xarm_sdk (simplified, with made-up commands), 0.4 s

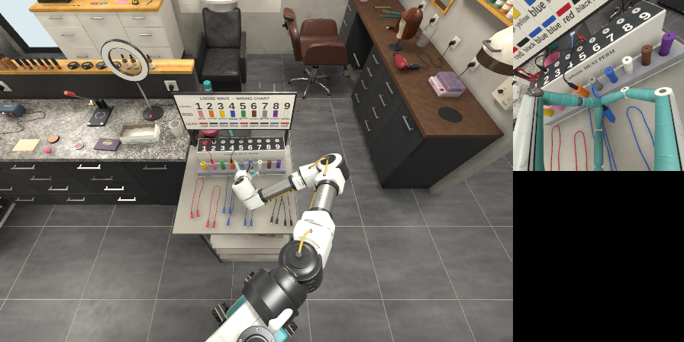R 563 -430 1029, 60 -45 -66, -75 -2 -66, 0, tips 0 0 167, 9 6 167, -7 4 166. Base. Head -42 57. Camera 26 -56 2044, 40 -35 -85, -66 -75 0
arm.set_servo_cartesian([562.6, -429.8, 1028.9, -135.0, -20.1, -107.6])
arm.set_gripper_position(0)
arm.move_thumb(0.0, 0.2, 166.7)
arm.move_index(8.5, 5.9, 167.0)
arm.move_middle(-7.0, 4.4, 166.4)
base.move(0.0, 0.0, 0.0)
head.move(-41.5, 57.5)

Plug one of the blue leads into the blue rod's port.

arm.set_servo_cartesian([617.1, -493.2, 1057.4, -114.3, -25.4, -115.1])
arm.move_thumb(0.0, 6.0, 163.6)
arm.move_index(1.6, 0.9, 162.9)
arm.move_middle(0.0, 0.4, 162.4)
base.move(0.0, -0.1, 0.0)
head.move(-41.4, 57.5)
